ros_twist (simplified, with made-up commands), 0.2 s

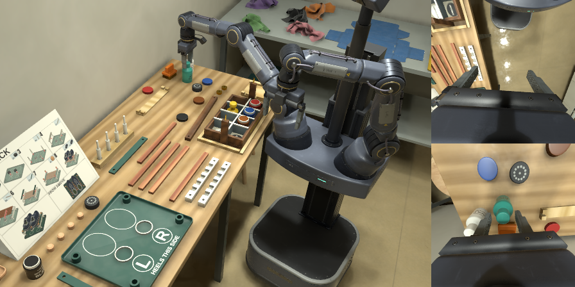R -28 -791 100, 0 0 -100, 98 19 0, 52. L 370 -73 321, 0 0 -100, 0 100 0, 110. Base. Camera 1496 424 1175, -65 -43 -63, -59 81 5

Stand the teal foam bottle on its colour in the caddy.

right_twist: {linear: {x: 0.005, y: -0.001, z: -0.015}, angular: {x: 0.01, y: 0.00, z: 0.00}}
right_gripper: {position: 0.012}
left_twist: {linear: {x: 0.000, y: 0.000, z: 0.000}, angular: {x: 0.00, y: 0.00, z: 0.00}}
left_gripper: {position: 0.110}
cmd_vel: {linear: {x: 0.000, y: 0.000}, angular: {z: 0.00}}
